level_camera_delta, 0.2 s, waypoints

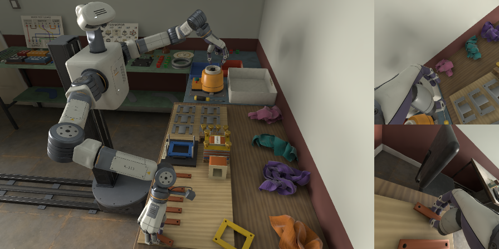R -112 778 390, 1 100 -1, -43 -1 -90, 14, tips 15 32 124, 24 61 125, 7 61 125, -10 40 61, -21 39 55. L 144 460 1125, 0 100 0, -99 0 10, 42, tips 15 -18 124, 24 -75 125, 6 -75 125, -10 -40 66, -22 -39 60. Base. Camera 807, -1 61 79, 100 2 0

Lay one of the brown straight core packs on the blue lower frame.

R500500500500500500487t501515495i499493498m499492497r500500498l500500499 L500500500500500500499t500501500i500500500m501500500r500501500l500500500 B500500500
